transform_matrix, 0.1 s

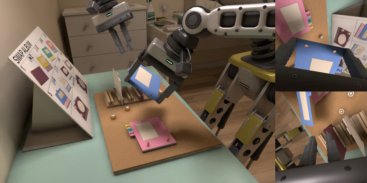R 509 24 219, -29 28 -91, 86 -34 -38, 19. L 502 182 151, 52 -32 -79, 73 -32 60, 94. Base. Camera 651 676 404, -23 -86 -45, -96 28 -5
right matrix: 0.415 0.862 -0.290 0.509 0.898 -0.338 0.281 0.024 0.144 -0.377 -0.915 0.219; gripper: 0.019
left matrix: 0.446 0.730 0.518 0.502 0.893 -0.321 -0.316 0.182 -0.065 0.603 -0.795 0.151; gripper: 0.094
base: 0.000 0.000 0.000

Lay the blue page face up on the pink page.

right matrix: 0.304 0.926 -0.222 0.517 0.944 -0.261 0.203 0.002 0.130 -0.272 -0.954 0.203
left matrix: 0.335 0.856 0.394 0.500 0.937 -0.257 -0.238 0.191 -0.102 0.449 -0.888 0.127; gripper: 0.089
